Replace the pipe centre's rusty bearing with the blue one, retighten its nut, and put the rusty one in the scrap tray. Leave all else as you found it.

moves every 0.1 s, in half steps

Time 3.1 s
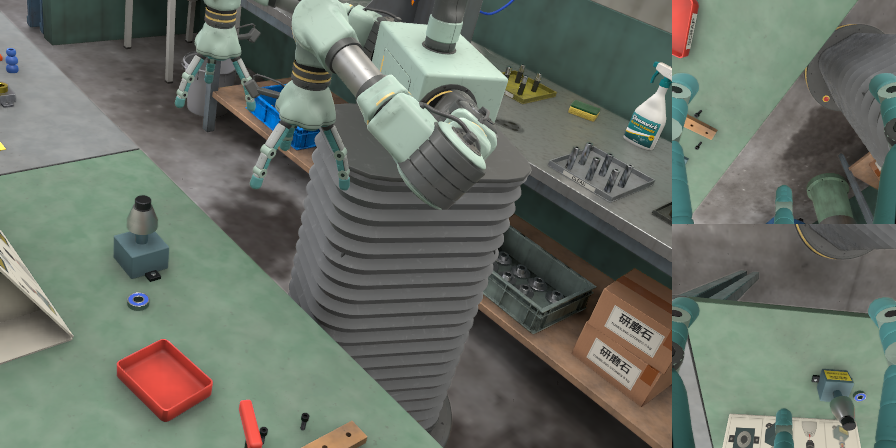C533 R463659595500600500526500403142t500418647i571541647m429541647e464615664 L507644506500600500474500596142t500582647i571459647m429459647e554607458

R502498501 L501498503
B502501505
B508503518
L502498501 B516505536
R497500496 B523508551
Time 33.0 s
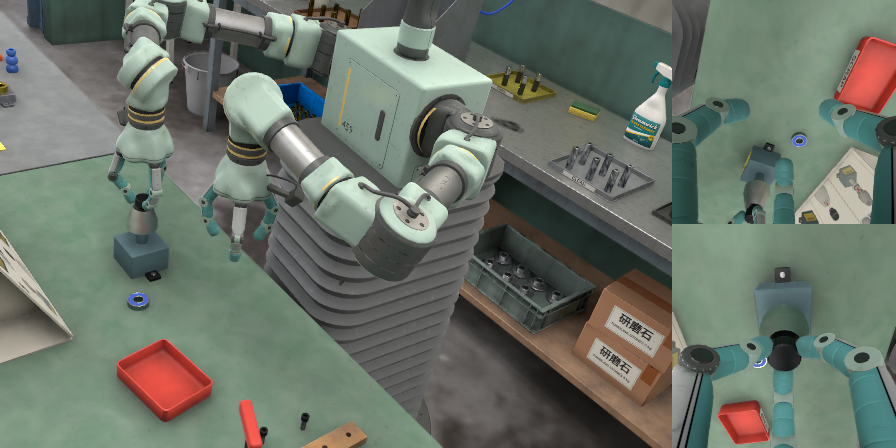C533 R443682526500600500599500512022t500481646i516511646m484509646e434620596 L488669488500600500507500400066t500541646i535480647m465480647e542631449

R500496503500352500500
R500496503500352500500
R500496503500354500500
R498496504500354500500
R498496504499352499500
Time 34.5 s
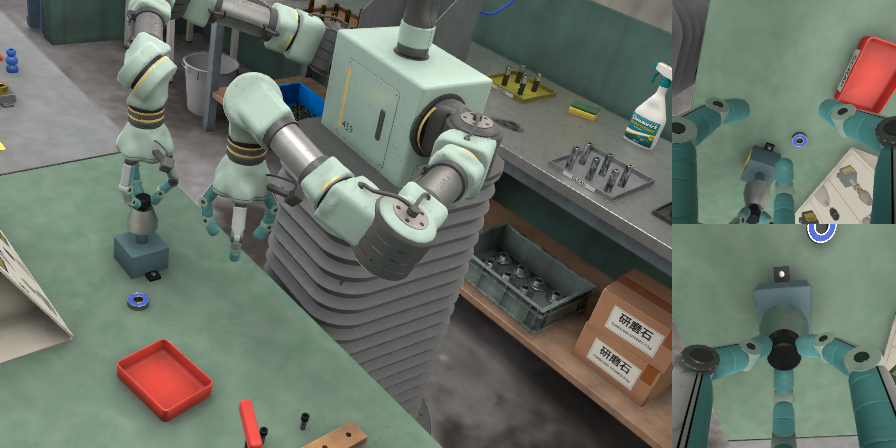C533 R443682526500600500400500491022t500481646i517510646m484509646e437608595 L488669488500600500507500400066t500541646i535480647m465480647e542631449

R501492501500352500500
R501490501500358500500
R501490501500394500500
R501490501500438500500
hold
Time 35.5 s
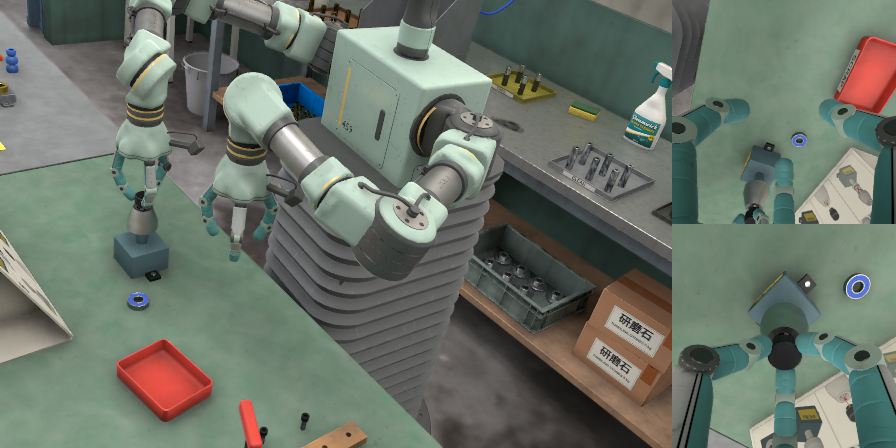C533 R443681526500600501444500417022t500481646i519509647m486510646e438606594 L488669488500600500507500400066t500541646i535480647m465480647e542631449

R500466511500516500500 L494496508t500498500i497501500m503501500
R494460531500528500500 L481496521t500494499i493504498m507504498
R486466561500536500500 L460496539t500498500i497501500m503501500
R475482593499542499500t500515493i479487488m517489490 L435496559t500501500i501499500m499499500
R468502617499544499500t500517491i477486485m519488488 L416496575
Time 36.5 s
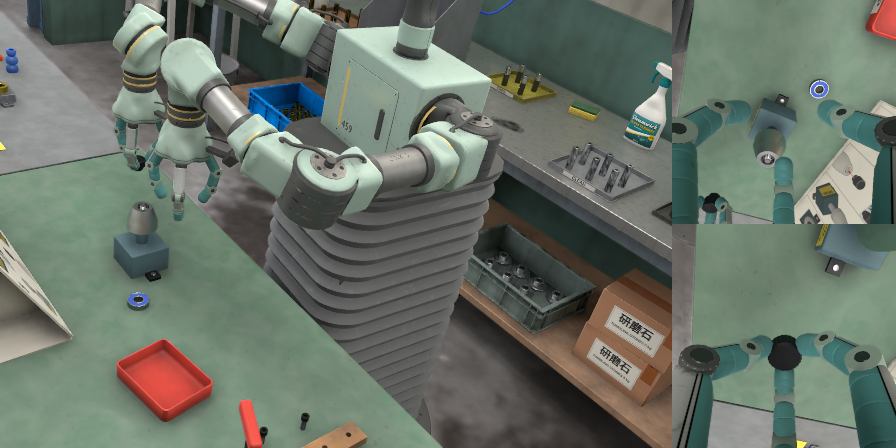C533 R432683562500600499410500457022t500481646i518509646m485509646e434607628 L460670511501600500507500400063t500540646i534480646m466480646e516629468

R474574611501542501500 L406518582e420514599
R475586601503542500500 L412530579
R480596583503544500500 L425542566
R485604559500544500500 L450546546
R492600535500542500500 L473542523
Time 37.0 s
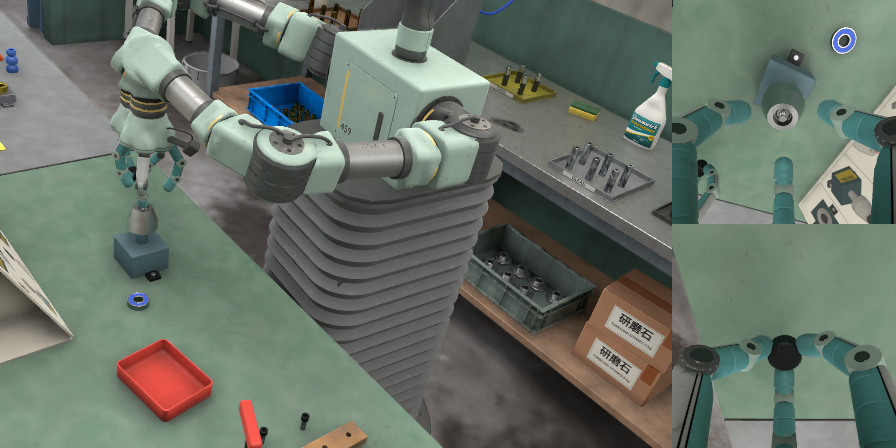C533 R427700579500600500401500483022t500481646i518509646m485509646e434620646 L445676525501600500507500400063t500540646i534480646m466480646e502632486

R500582517501536501500
R503558506501528501500 L500512503
R504536502
R503522500500508500500
hold
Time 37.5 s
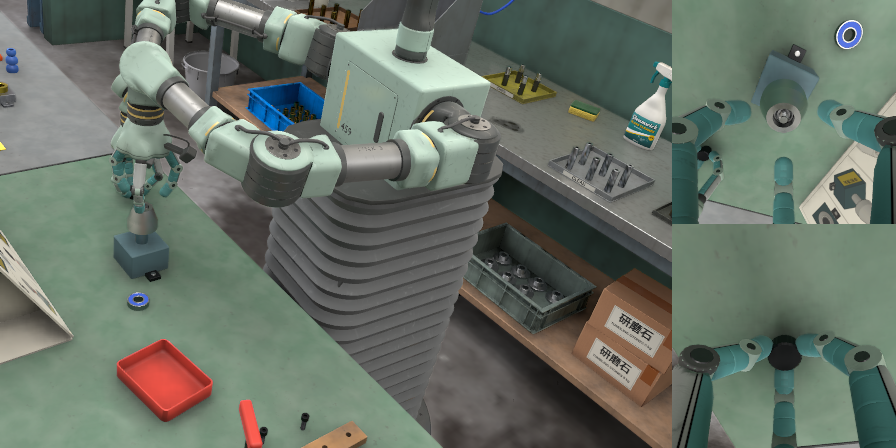C533 R427713581500600500400500502022t500481646i518509646m485509646e433628646 L443680526500600500507500400063t500540646i534480646m466480646e501635488

R503502500
hold
hold
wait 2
L506494500
L507494499
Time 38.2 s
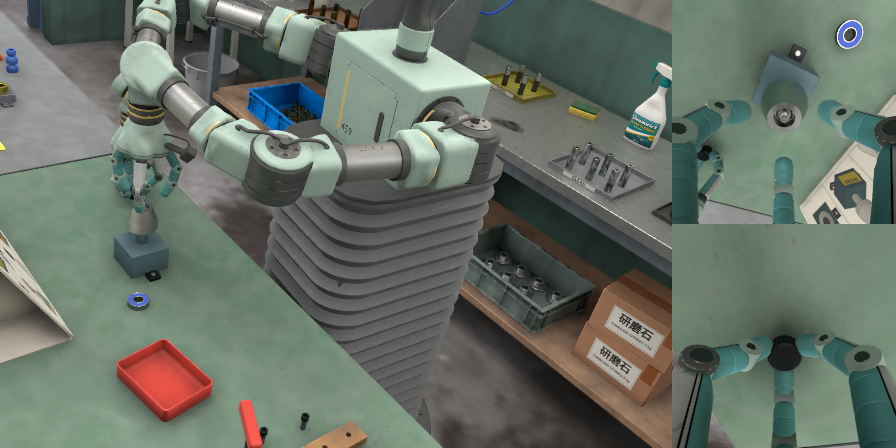C533 R427713581500600500400500502022t500481646i517509646m485509646e433628646 L443680526500600500507500400063t500540646i534480646m466480646e501635488

hold
hold
hold
hold
L500514500
L499532501
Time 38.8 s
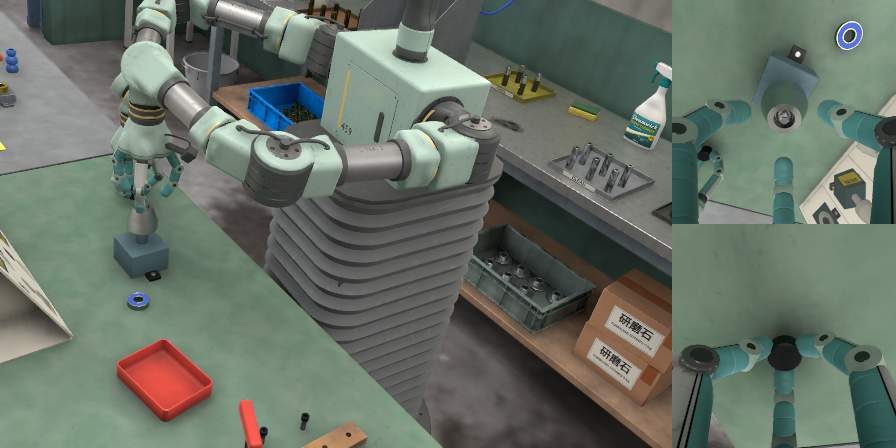C533 R427713581500600500400500502022t500481646i517509646m485509646e433628646 L444680526500600500507500400063t500540646i534480646m466480646e501635487

L500556500
L501566501
L503562500
L503548500
L504528499
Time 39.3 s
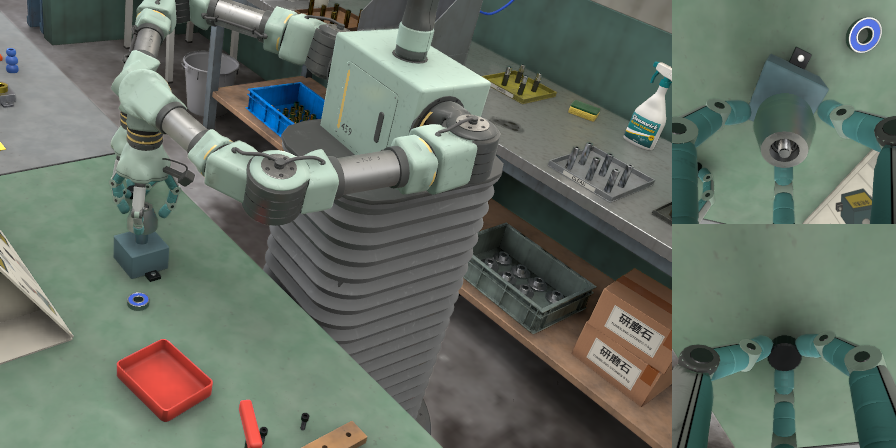C533 R427713581500600500400500502022t500481646i517509646m485509646e433628646 L443692526500600500507500400063t500540646i534480646m466480646e501643488

hold
hold
Rt501519491i475485484m521487487
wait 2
Rt501524487i469482478m527483481 L501498499t500496500i496502500m504502500
Rt501525485i468481475m528483479 L501500499
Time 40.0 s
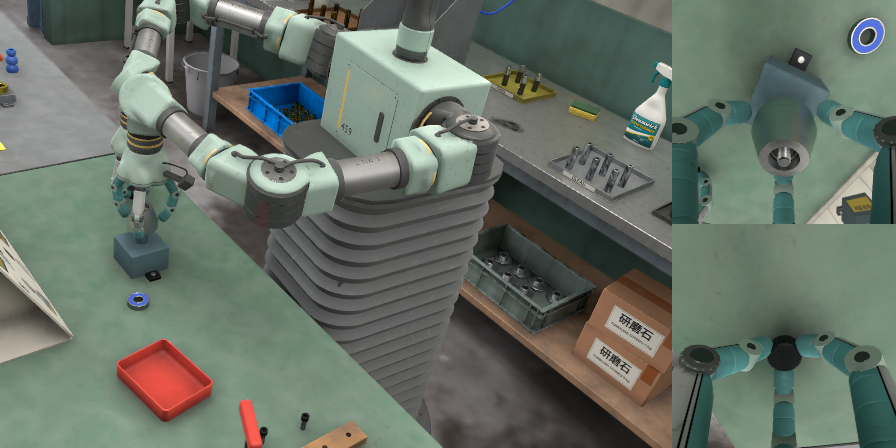C533 R427713581500600500400500502021t500481646i517510646m485509646e433628646 L443693526500600500507500400060t500538646i532481646m468481646e502644487

Rt501525485 Lt500496500i496502500m504503500
Rt501525485m529483479 Lt500496500i497502500m503503500
Lt500496500i497502500m503502500
L503498500t500496500i501500500m504502500
Lt500499500i499501500m501500500
L503496500t500490497i486508495m514508495
L503486500t500479492i473516487m526515487
Rt501519490i475484483m523487485 L503474500t500472487i466520480m534520480
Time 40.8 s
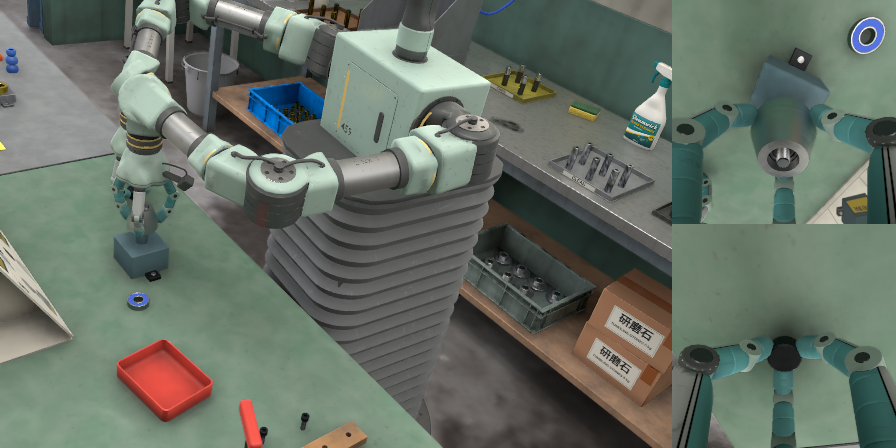C533 R427713581500600500400500502021t500481645i516510646m484508646e433628646 L443694526501600500507500400048t500532646i528484646m472484646e502644488

R503498500t500507497i491494496m508495496 L503462500t500473488i467519481m533519481
R504496502t500499500i501500500m499500500 L503452500
R504494502t500498500i502501500m499501500 L504450502
Rt500497500i502501500m498502500 L504446502
R503494500t500497500i503502500m497502500 L503448500
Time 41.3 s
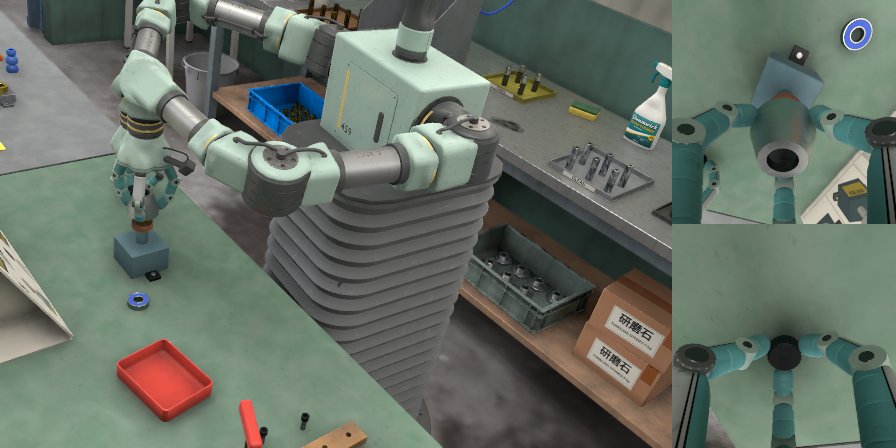C533 R427713581500600500400500502028t500478646i519512646m482510646e433628646 L443685526500600500507500400048t500531646i528484646m473484646e501639488

R503490500t500497500m497502500 L504446499
R504470499499494501500t500496500i505502500m494504500 L514448492
R504444496499488501500t500496500i504502500 L529448481
R509412480500482500500 L556462460
R514390462500480500500t500498501 L583482442
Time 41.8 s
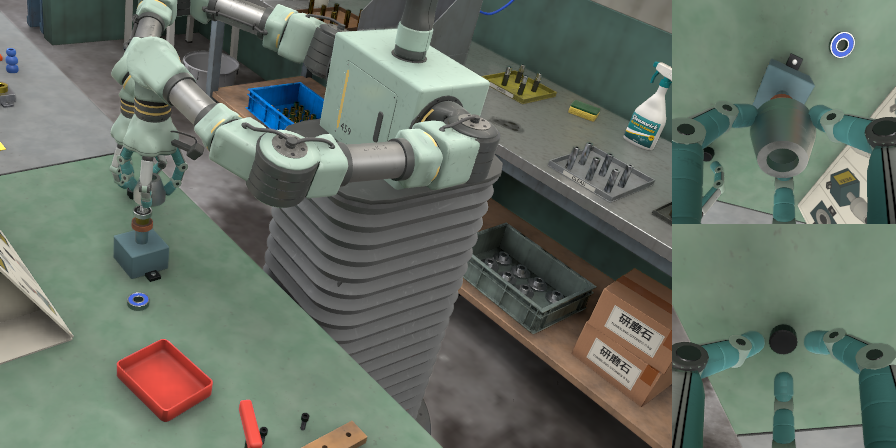C533 R427704580500600500400500496040t500473646i524514646m476514646e434624647 L448676522500600500507500400048t500531646i528484646m473484646e503632484

R523386434500480500500m499501501 L602506427
R529392411500480500500t500499501 L611524419
R535408395501480501500i501500500 L612538420
R536420385500480500500 L609548423
R539432376500480500500 L605560427
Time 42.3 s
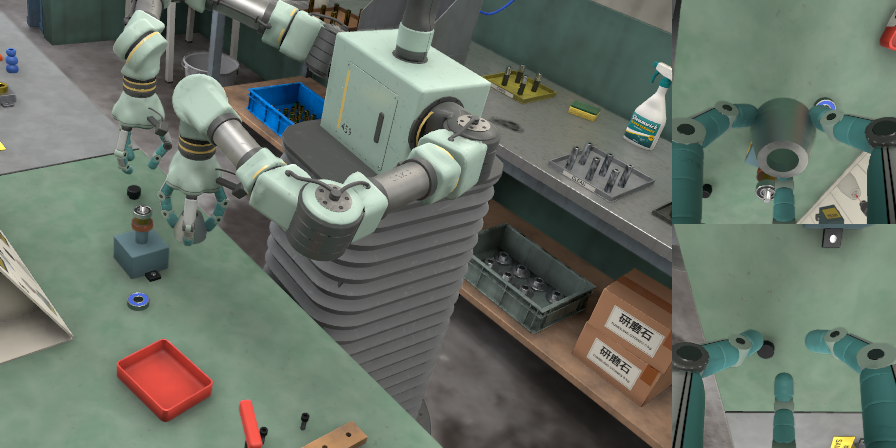C533 R433684561500600500402500481042t500471647i525514646m475515647e433612632 L469683506500600500507500400048t500531646i528484646m473484646e520638464

R541440372500480500500 L602568430
R542452368500478500500 L593582435i466518482m533518481
R544464367500480500500 L583594442
R541482372500480500500 L563606456
R536502388500480500500 L542608471
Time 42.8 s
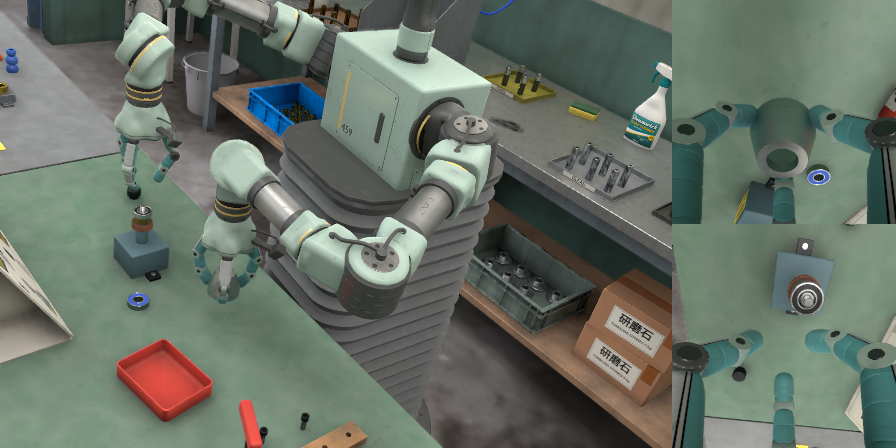C533 R441677534500600501405500467042t500471647i525514646m475515647e436606606 L486702494500600501507501400048t500531646i528483646m473484646e539651452

R524530424499480501500 L523592486
R514554459497480500500 L511568497
R506560486497484500500 L504544502
R501552499497488500500 L501526504
R501532501 L500512503
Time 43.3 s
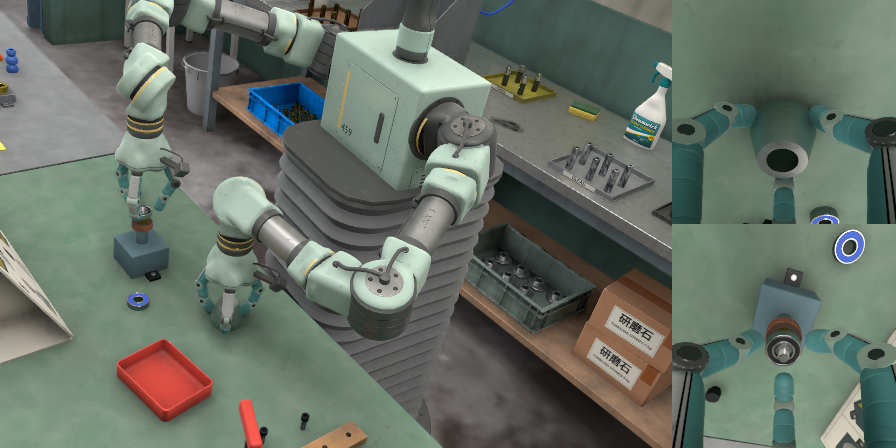C533 R443687526500600500410500456042t500471647i525514646m475515647e437612595 L488715493500600500507500400048t500531646i528483646m473484646e544660452

hold
R501504501500500500500
hold
hold
hold
R503498503t500506500i496498501m505497500 Lt500477490i469516484m531517483
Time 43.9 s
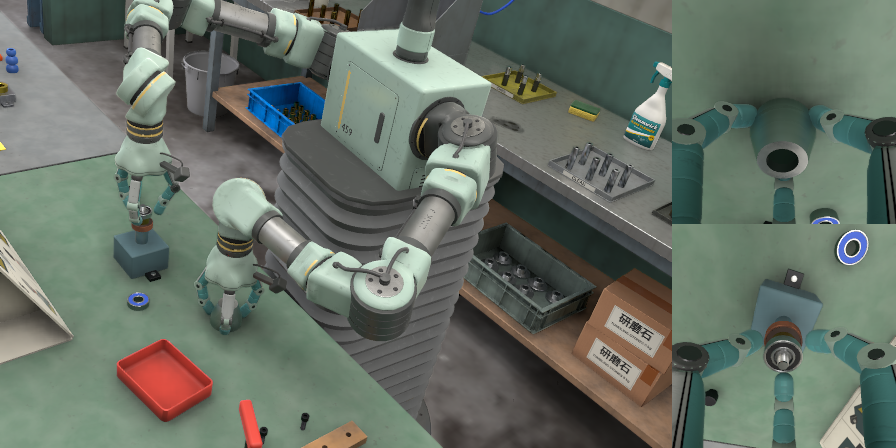C533 R443688526500600500410500456042t500471647i525514646m475515647e436613594 L488715493500600501507500400048t500531646i528483646m473484646e544661452

Lt500478491i470515485m529516484
R503500503t500506500i496498500m505497500 Lt500479492i471515487m528515486
Rt500506500i495497500m505497500 L503500503t500485494i478511491m522511490
Rt500501500i495497500m505497500 L501498501t500495499i492504498m508504498
Ri495497500m501499500 L501496501t500501500i501500500m499500500
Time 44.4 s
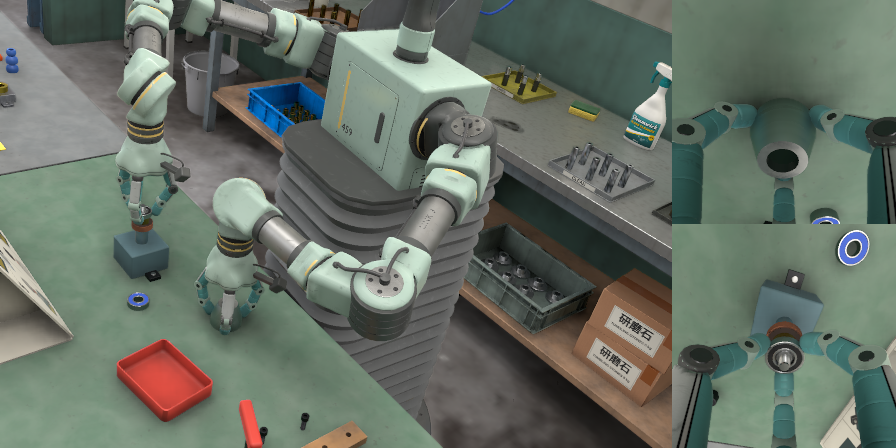C533 R443688526500600500410500456030t500478647i521512647m480511647e436614594 L488715493500600500507500400048t500531646i528483646m472484646e544661452

Rt500506498i494496497m507496497 L501496501t500502500i502499500m499499500
R500496503t500515493i485491491m516491491 Lt500503500i502499500m498499500
R501488501t500518492i482490489m520489489 L501496501t500503500i503498500m497498500
R501474501 L501490501t500505500i504498500m495497500
R501450501500508500500i481489489m519488489 L501472501m496498500
R500426506499516501500t500519491i479488487m521487487 L503448503t500497500i497502500m504502500
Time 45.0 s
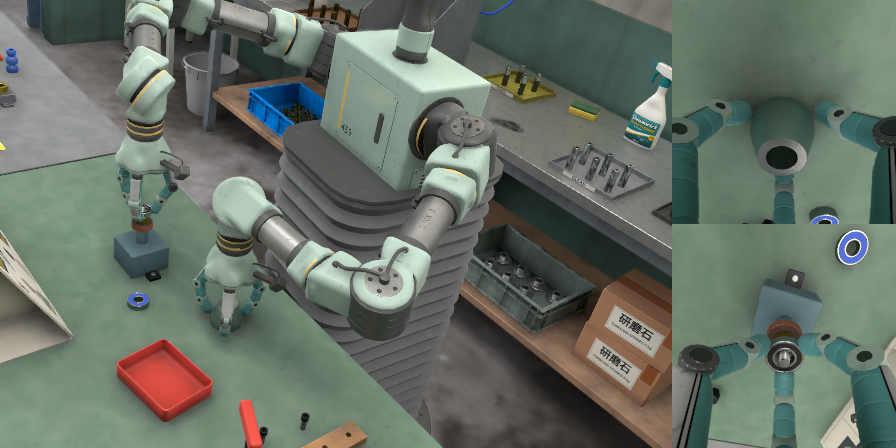C533 R443686526501600500410501457026t500479647i519511646m482511647e437612595 L488714493500600500507500400061t500538646i533480646m466481646e544660451

R495418524499522501500t500521490i476487486m524485485 L501416504t500489500i490506500m510506500e483456497
R491430548500524500500i477487486 L494394508e477444497
R479450582500524500500t500520490 L474386522m506503500
R468468611500524500500 L453388537t500496499i494504498m507504498
R462486634501524499500 L430400554t500498500i498501500m502501500
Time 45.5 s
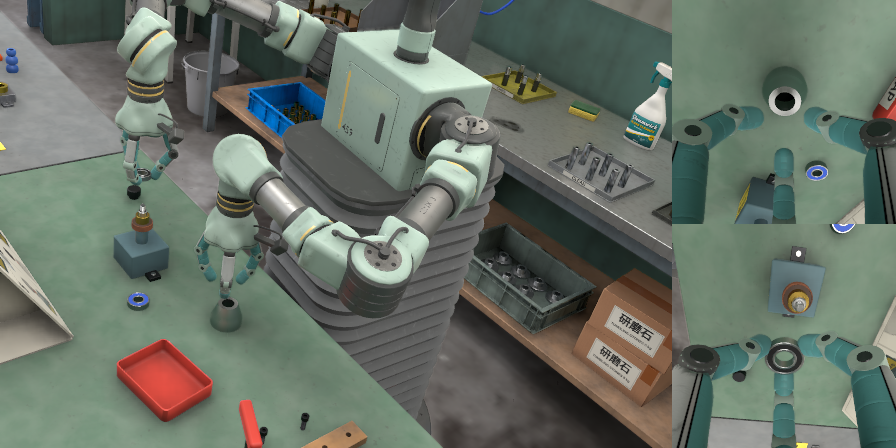C533 R440673536500600500404500472026t500480647i518511646m482510647e436604607 L484695495500600500507501400038t500527646i523486646m477486646e538649452

R459496642501524499500 L417414566t500496499i495503498m506503498
R462502642500524500500 L407428573t500489496i486508494m514508494
R463504641500524500500 L402440577t500500501i499500500m501501500
R465506639500526500500 L399448577t500494498i493504497m508505497
R465506634501526499500 L398458579t500505503i507496504m492496504
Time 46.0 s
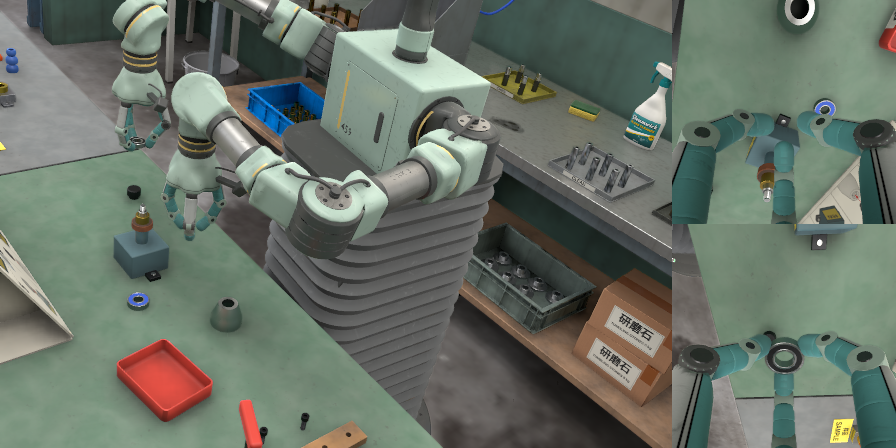C533 R431674565500600499401500489026t500480647i518511646m482510647e435606635 L465680509501600500507500400022t500521645i516490643m485491644e518637466

R471506614503524500500 L396468580
R478504587501522501500 L398480579
R488500553501516501500 L414500566
L434524550
L463550528
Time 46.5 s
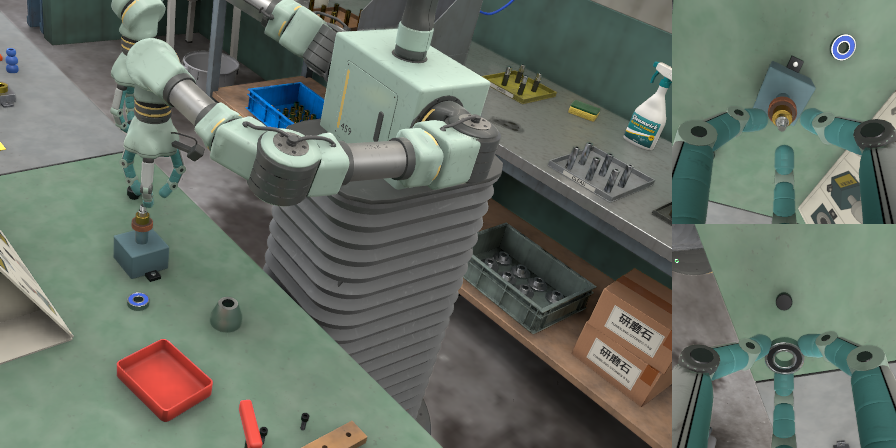C533 R426675582500600500400500503026t500480647i518511646m482510647e439609651 L445678524501600500507500400033t500524647i521488646m479488646e503632485

L484568512
L497566503e497558508
L501552501
L504532502
hold
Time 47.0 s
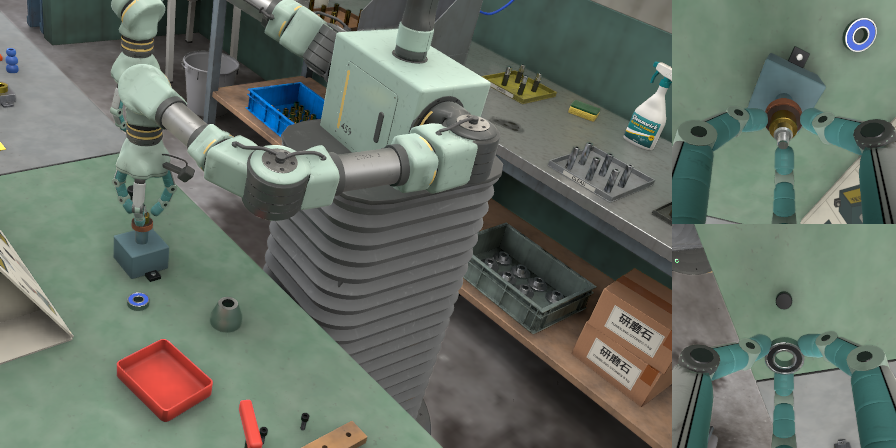C533 R426675582500600500400500503026t500480647i518511646m482510647e439609651 L443690526500600500507500400033t500524647i521488646m479488646e501641487

hold
hold
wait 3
R504496499
R506496497
Ri478486487m524485485
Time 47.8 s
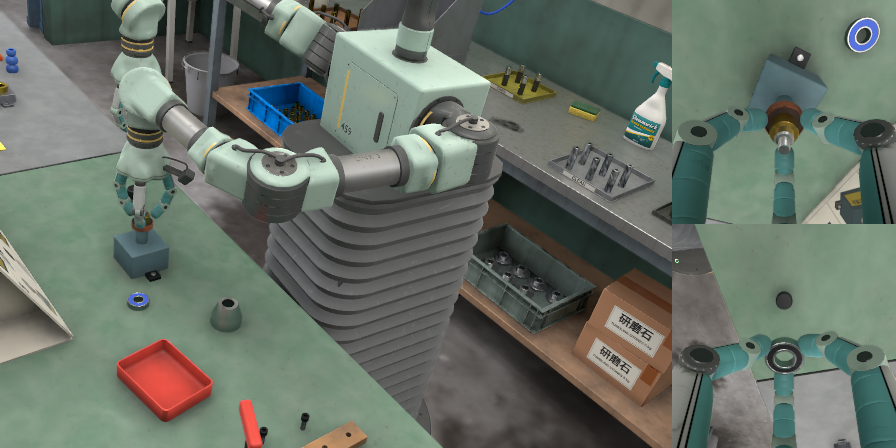C533 R427675582500600500400500503026t500480647i518511646m482510647e439609651 L443691526500600500507500400033t500524647i521488646m479488646e502642487

hold
hold
hold
L503498500t500495500i496502500m504502500
hold
Lt500495500i496502500m504502500
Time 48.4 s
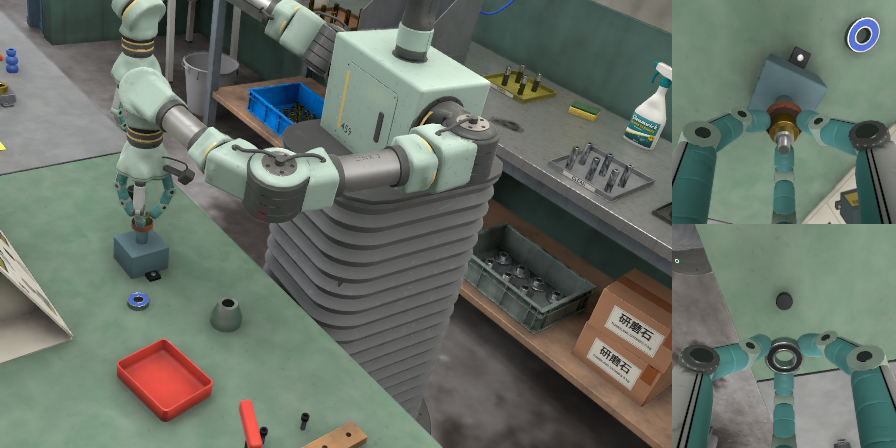C533 R427675582500600500400500503026t500480647i519511646m482510647e439609651 L443691526500600500507500400026t500520647i518489646m481490647e501642487

Lt500495500i496502500m504502500
Lt500495500i496502500m504502500
Lt500500499i499501500m504502500
L503498500t500496498i497502498m503502498
L503496500t500490495i489507494m511506494
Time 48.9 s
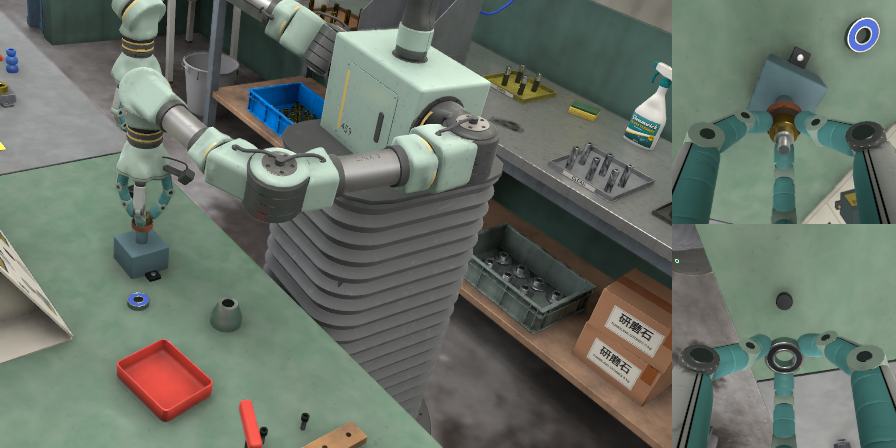C533 R427675582500600500400500503026t500480647i519511646m482510647e439609651 L443691526500600500507500400021t500518647i516490646m484491647e501642487

L503480500t500484493i482511490m517510490
L504458499t500483492i480512488m519511488
L503432500
L508418500
L527426502
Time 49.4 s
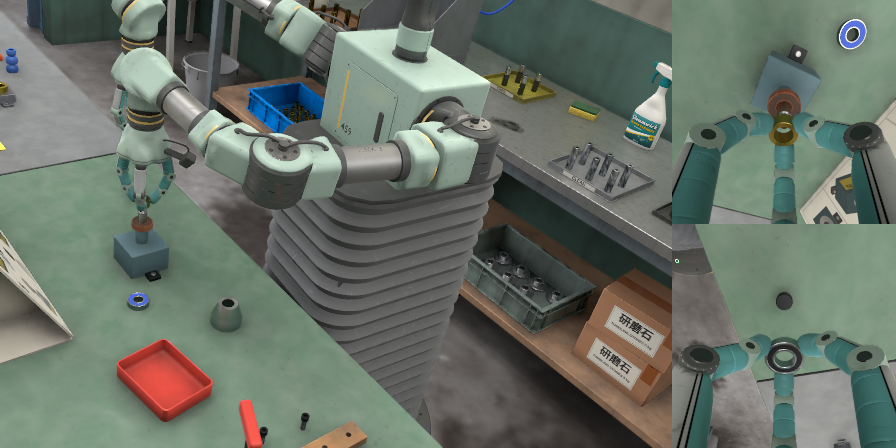C533 R427675582500600500400500503026t500480647i519511646m482510647e439609651 L443681526500600500507500400018t500517646i515491646m485492646e501636487

L554448504i482512489
L586486506
Rm523484485 L612522509
L621556511
L620578512
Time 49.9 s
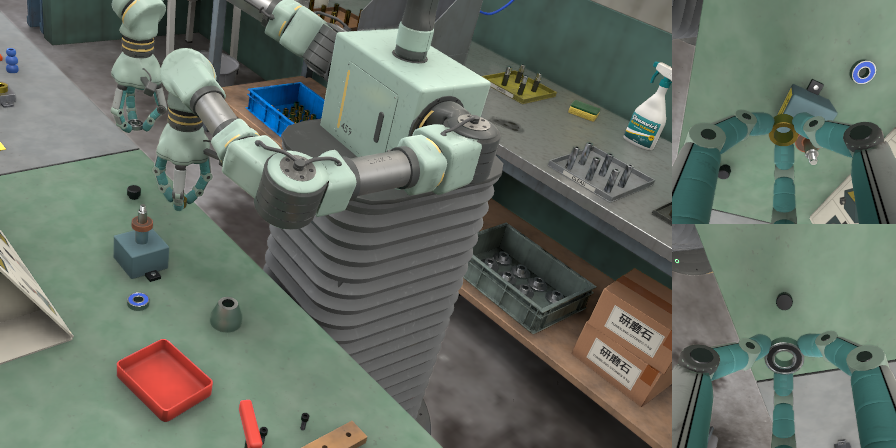C533 R427675582500600500400500503026t500480647i518511646m482510647e439609651 L462682528500600500507500400018t500517646i515491646m485492646e507637478

L607596511e540582458
L593610510
Rt500521489i478485486m524484484 L571620507
L548622504
L527604502
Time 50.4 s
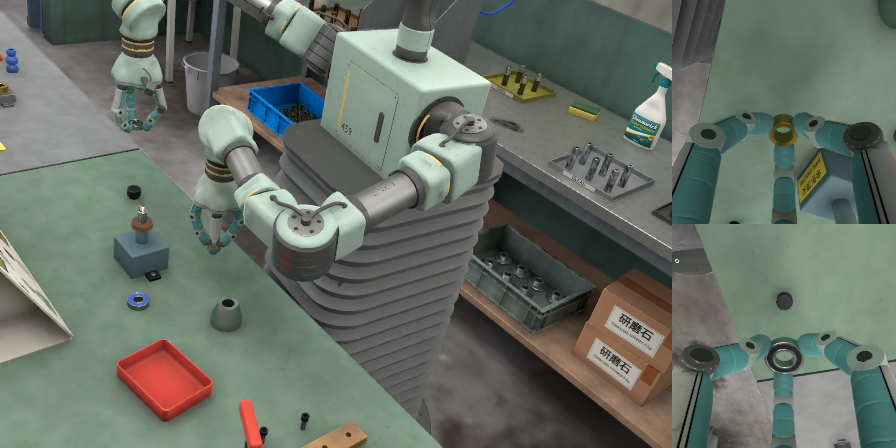C533 R427675582500600500400500503026t500480647i519510646m482510646e439609651 L477705529500600500507500400018t500517646i515491646m485492646e515655472

L514580500e516548502
L507552502e507522502
L503532500e503508500
L503516500e500500500
hold
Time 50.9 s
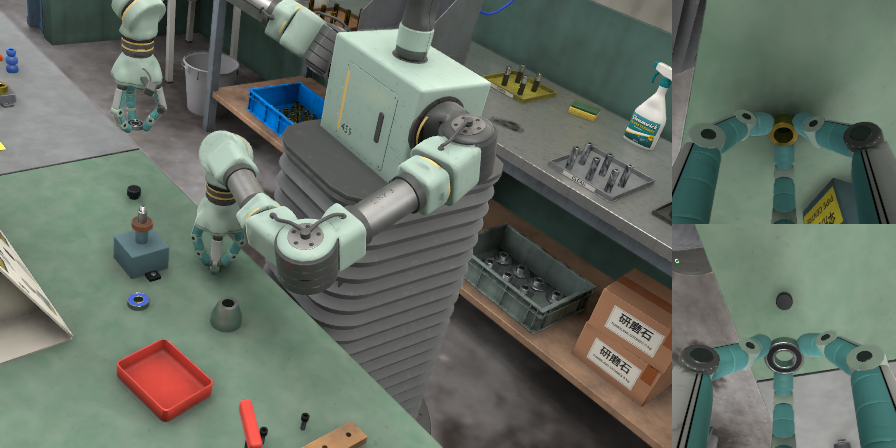C533 R427675582500600500400500503026t500480647i519510646m482510646e439609651 L478715529500600500507500400018t500517646i515491646m485492646e517661472

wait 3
L501498499t500492496i491507495m510505495
L501496499t500501500i499500500m501500500
Lt500502500i501499500m499499500
Lt500502500i502499500m498499500
L503496500t500503500i503498500m497498500
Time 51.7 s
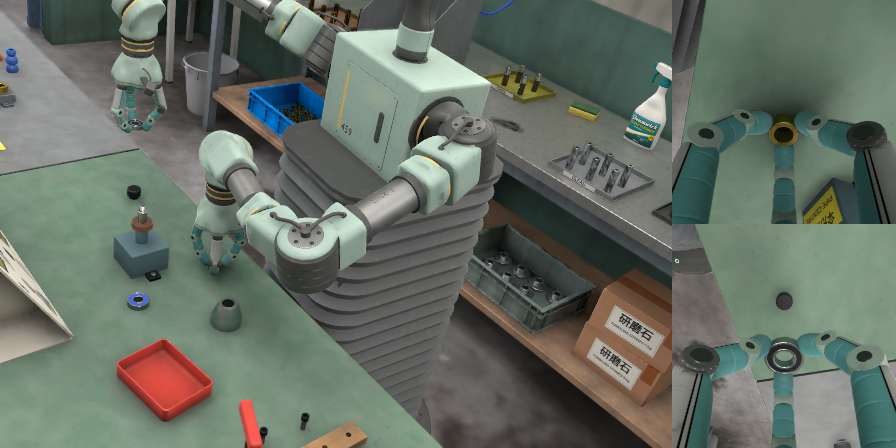C533 R427675582500600500400500503026t500480647i519510646m482510646e439609651 L478715529500600500507500400023t500519646i517489646m483491646e517661471

L503490500t500499500i500500499m500500499
L503470500t500508500i507496500m493496500
L500442500t500510500i509496500m491495500
L490408498t500510500
L477384497
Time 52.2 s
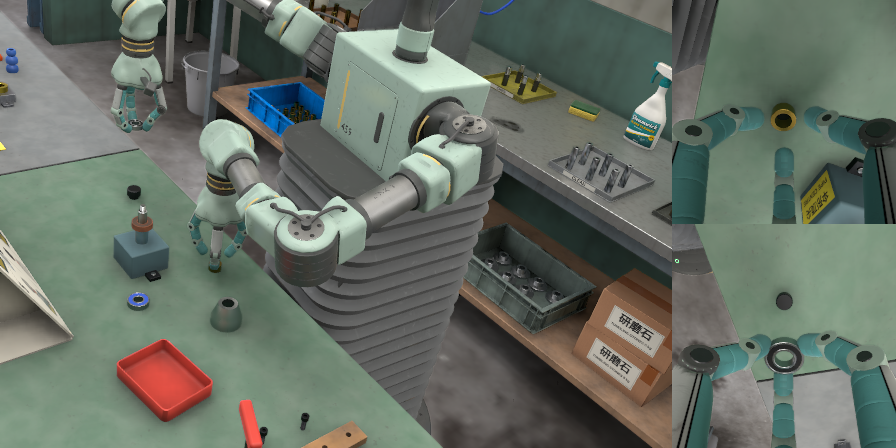C533 R427675582500600500400500503026t500480647i519510646m482510646e439609651 L477708529500600500507500400041t500529647i525486646m475486646e516656471

L456374495t500502500
L434376494
L412386493
L397398491
L386418488
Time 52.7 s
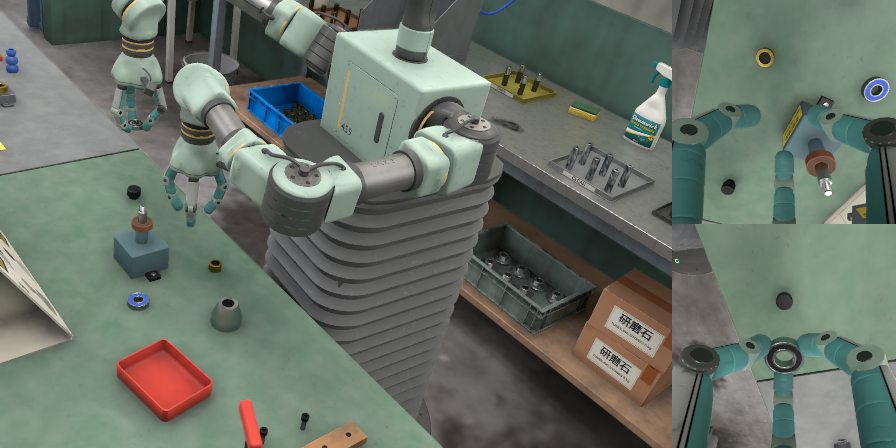C533 R427675582500600500400500503026t500480647i519510646m482510646e439609651 L463684528501600500507500400046t500531647i527485646m473485646e509636476

L383440488
L403480488
L428518491
L461560494
L483584497
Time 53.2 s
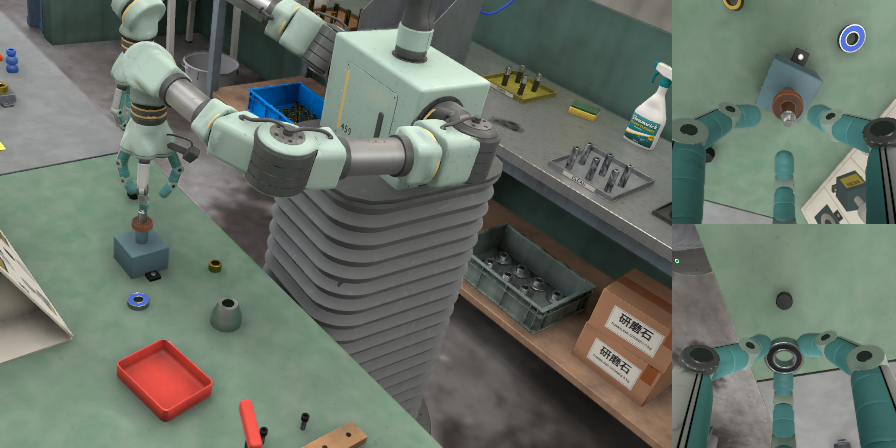C533 R427675582500600500400500503026t500480647i519510646m482510646e439609651 L445680526501600501507500400046t500531647i527485646m473485646e502631487

L497582497e498568504
L501564499
L503536500
hold
R503498500
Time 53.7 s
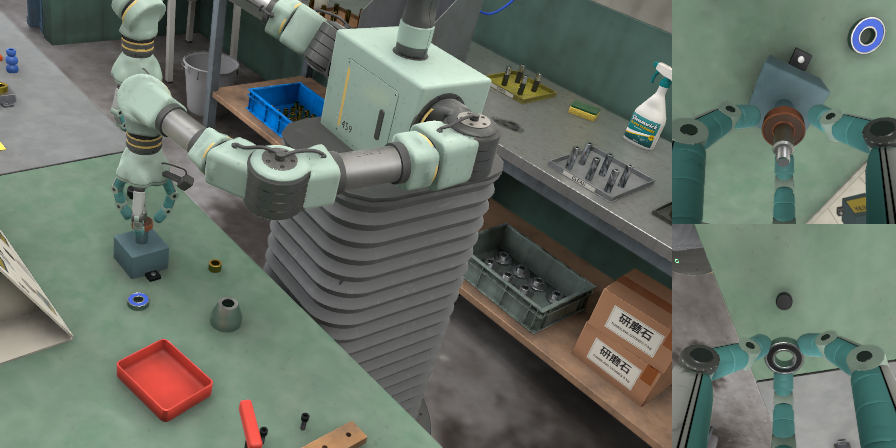C533 R427675582500600500400500503026t500480647i519510646m482510646e438608651 L443694526500600500507500400046t500531647i527485646m473485646e502640487

hold
L504498499
hold
Lt500495500i497502500m504502500
L503500500
Lt500495500i497502500
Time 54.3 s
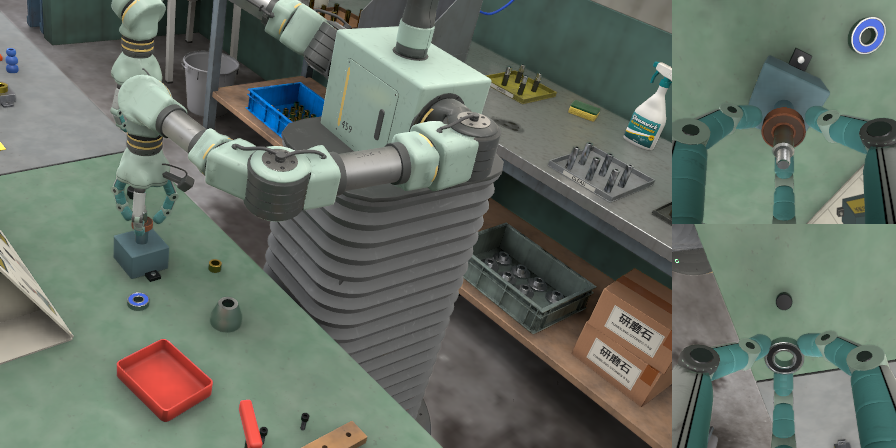C533 R427675582500600500400500503026t500480647i519510646m482510646e438608651 L443694526500600500507500400040t500527647i525486646m476486646e502640487

L503500500t500495500i497502500m504502500
Lt500495500i497502500
Lt500500499i496502501m503502501
Lt500495498i494503498m506503498
Lt500484493i482510491m519511491
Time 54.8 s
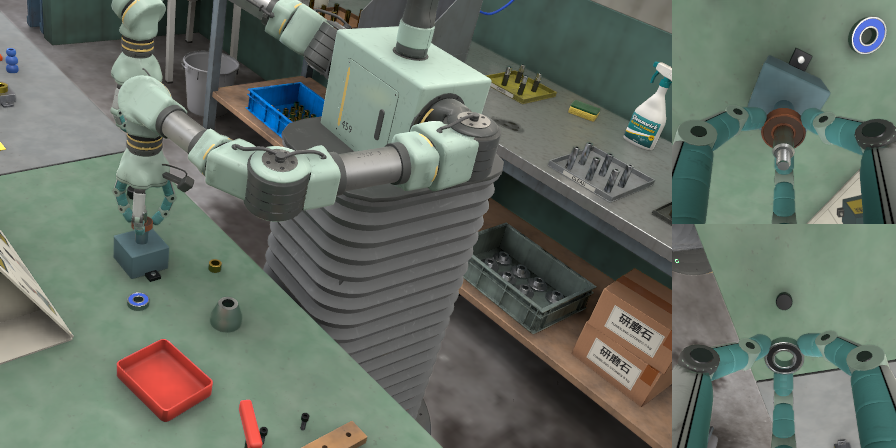C533 R427675582500600500400500503026t500480647i519510646m482510646e438608651 L443694526500600500507500400033t500524646i522488647m479488647e502641487

L503492500t500474487i471517481m529517480
L504480499t500479490i476514485m525514485
L503464500t500481491i478513487m522513487
L503448500499498501500t500479490i475515485m525514485
L503430500499496501500t500476488i472517482m528516481
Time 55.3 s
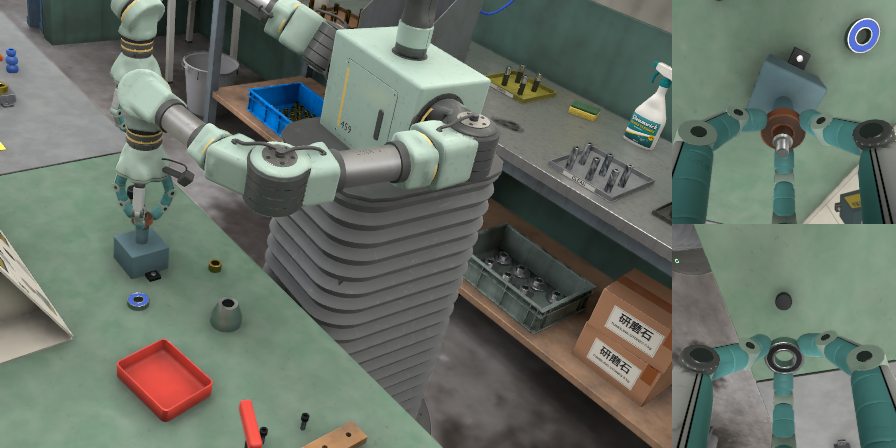C533 R426675582500600500400500503026t500480647i519510646m482510646e438608651 L443690526500600500507500400031t500523646i521488646m480488646e502638487

L504414502500494500500t500474486i470519479m531518478
L507408490500492500500
L513422471500492500500
L522450440500492500500
L533478407500492500500
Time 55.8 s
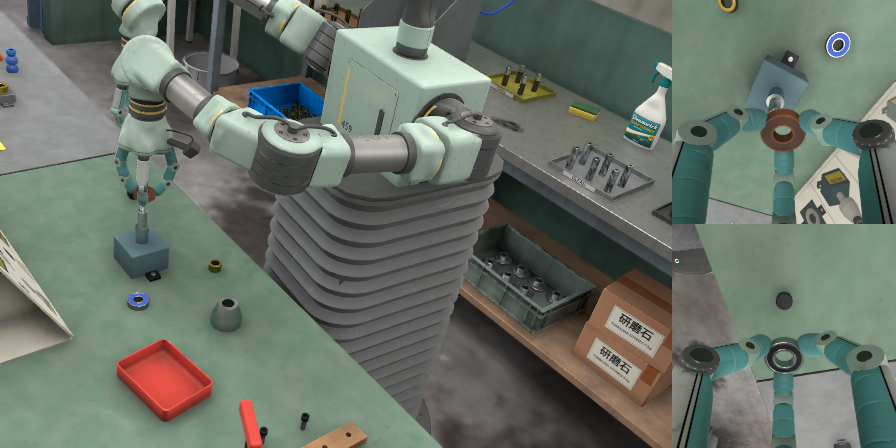C533 R427675582500600500400500503026t500480647i519510646m482510646e438608651 L445676520500600500513500401030t500522646i521488646m480489646e503628484

L542496382500492500500
L546506372500492500500
L548514368501492499500
L548520371500492500500
L548524371500492500500
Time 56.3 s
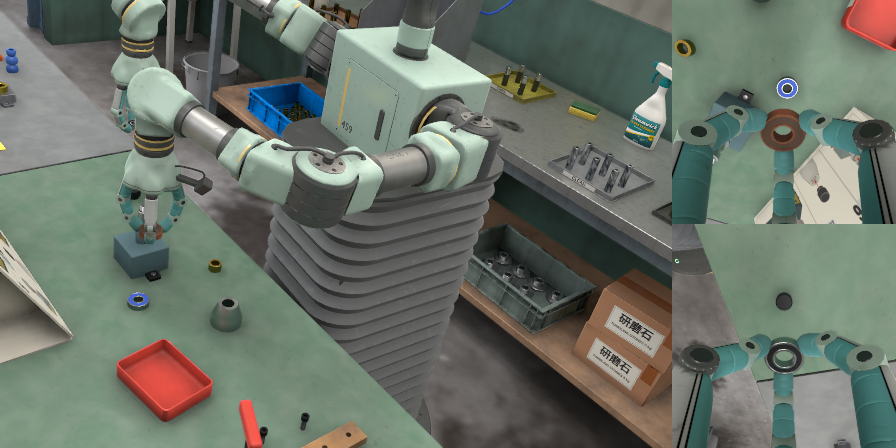C533 R427675582500600500400500503026t500480647i519510646m482510646e438608651 L453678494500600500518500402030t500522646i521488646m480489646e516628468

L546528372500492500500e562526440
L545534371500492500500
L546540372500490500500
L545544374500490500500
L544552378499490499500
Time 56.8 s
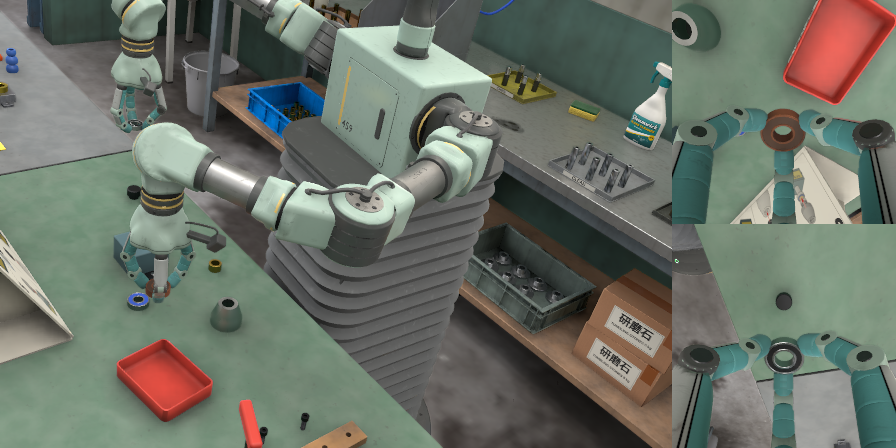C533 R427675582500600500400500503026t500480647i519510646m482510646e438608651 L462686468500600501525501403030t500522646i521488646m480489646e530633456

L541560386497492500500
L539572396497492500500
L531576417499492501500
L521574447500492500500
L512556472
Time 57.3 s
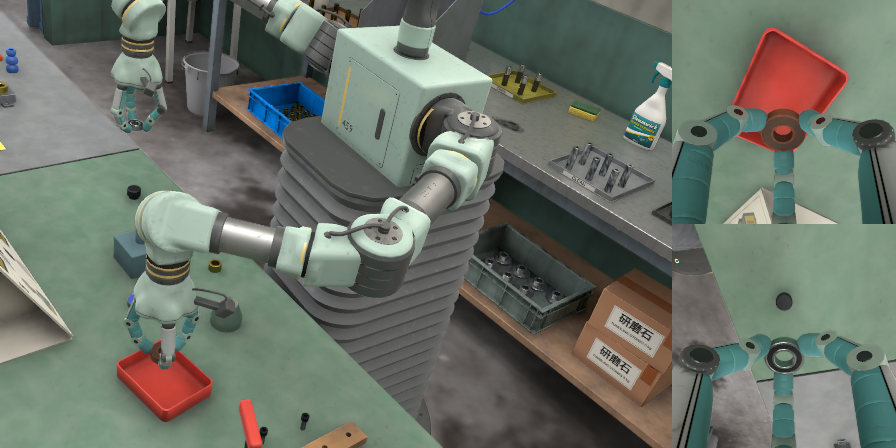C533 R427675582500600500400500503026t500480647i519510646m482510646e438608651 L468699451500600500530500404030t500522646i521488646m480489646e539641451

L506532492500496500500
hold
hold
hold
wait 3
L501498504
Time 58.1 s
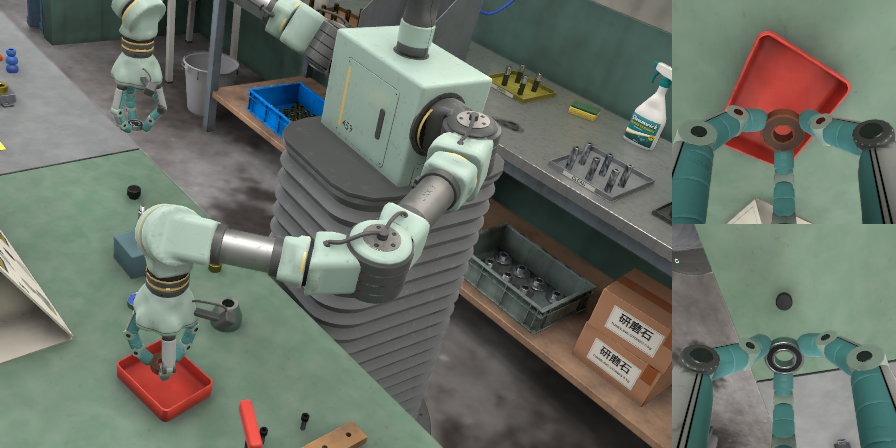C533 R427675582500600500400500503026t500480647i519510646m482510646e438608651 L468704450501600500531500405030t500522646i521488646m480489646e539644451

hold
hold
hold
hold
L503514500
L503532500
